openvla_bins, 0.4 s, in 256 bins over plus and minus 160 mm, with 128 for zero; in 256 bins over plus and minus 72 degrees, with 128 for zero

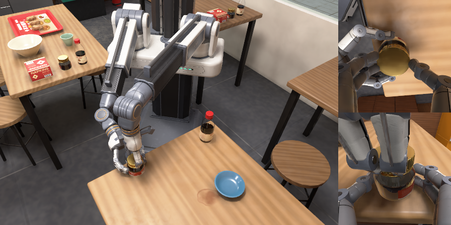R -130 198 956, 57 73 -38, -80 40 -44, 58, tips 0 -38 145, 12 37 146, -12 37 146. L -125 167 918, -1 73 68, 42 62 -66, 47, tips 0 31 145, 12 -33 146, -12 -32 146. Camera 833, 1 -72 -69

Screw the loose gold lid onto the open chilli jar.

128 128 128 128 128 128 87 128 128 128 128 128 128 128 128 128 128 128 128 128 136 136 65 128 128 128 128 128 128 128 128 128
